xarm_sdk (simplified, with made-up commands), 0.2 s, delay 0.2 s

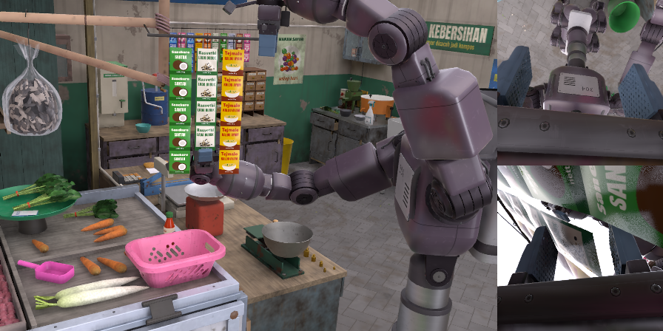R 704 -82 1328, -15 67 73, -26 69 -68, 56. L 526 68 1617, 0 0 -100, 0 -100 0, 94. Camera 455 1396 1727, 7 -95 -30, -99 -9 5
right.set_servo_cartesian([704.0, -82.5, 1328.4, -43.0, 3.8, 16.8])
right.set_gripper_position(506)
left.set_servo_cartesian([525.5, 68.2, 1617.1, 180.0, 0.0, 0.1])
left.set_gripper_position(850)

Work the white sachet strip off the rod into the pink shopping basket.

right.set_servo_cartesian([703.3, -82.4, 1327.4, -42.9, 3.9, 16.8])
right.set_gripper_position(145)
left.set_servo_cartesian([525.4, 68.0, 1617.1, 180.0, 0.0, 0.1])
